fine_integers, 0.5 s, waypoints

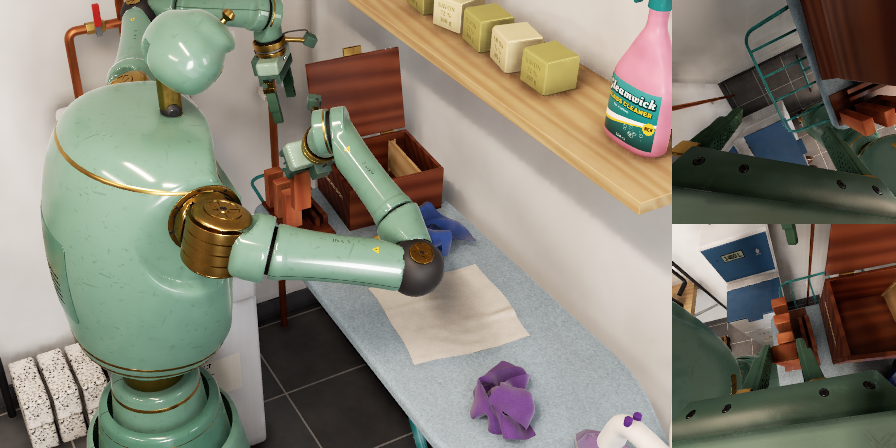R 340 35 1043, -3 67 -74, 100 4 0, 34. L 418 310 1031, 14 -10 -98, -57 -82 0, 110. Base. Camera -237 -1411 2016, 33 74 -58, 91 -42 -1
33969,3463,104266,-17528,-18245,-6693,3378,41809,31035,103132,29320,-9219,2607,11000,0,0,0

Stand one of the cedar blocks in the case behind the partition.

37844,4875,107025,-19689,-16481,-7470,1612,41820,31040,103131,29317,-9218,2610,11000,24,-9,0
